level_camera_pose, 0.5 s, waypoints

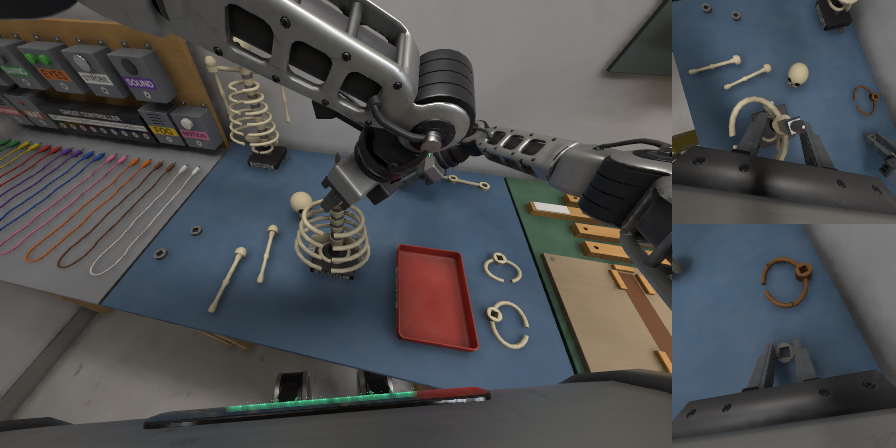R 195 450 506, -61 77 20, 32 0 95, 25. L 5 272 266, -37 87 34, 67 0 74, 46. Base. Head -4 53. Camera 471, 0 80 60, 100 0 0
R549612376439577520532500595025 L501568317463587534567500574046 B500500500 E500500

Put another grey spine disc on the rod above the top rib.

R540590365439577519530500595015 L509549310463587534567500574046
